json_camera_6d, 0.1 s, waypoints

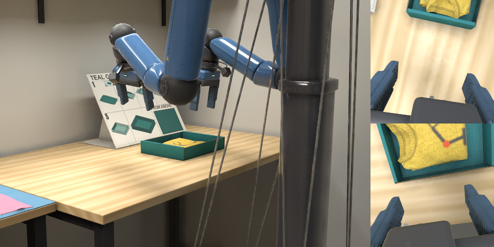R 59 -61 1795, -12 97 23, 61 -11 78, 89. L -152 -66 1661, 14 85 51, 81 20 -55, 94. Base. Camera 414, 0 -99 -17
{"right": {"position": [0.059, -0.061, 1.795], "rotation": [-0.782, -0.235, 0.577, 0.611, -0.106, 0.784], "gripper": 0.089}, "left": {"position": [-0.152, -0.066, 1.661], "rotation": [0.566, -0.490, 0.663, 0.813, 0.196, -0.549], "gripper": 0.094}, "base": [0.000, 0.000, 0.000]}

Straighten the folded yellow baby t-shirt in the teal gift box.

{"right": {"position": [0.075, -0.073, 1.785], "rotation": [-0.783, -0.209, 0.586, 0.611, -0.081, 0.787], "gripper": 0.094}, "left": {"position": [-0.152, -0.066, 1.662], "rotation": [0.575, -0.488, 0.656, 0.806, 0.203, -0.556], "gripper": 0.094}, "base": [0.000, 0.000, 0.000]}
